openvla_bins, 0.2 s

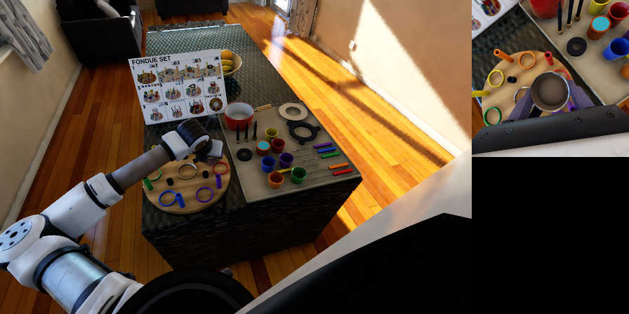R -90 -11 753, 8 20 98, 98 15 -11, 65. Base. Camera 1434, 0 -65 -76

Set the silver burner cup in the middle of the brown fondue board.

118 128 130 130 109 106 127 128 128 128
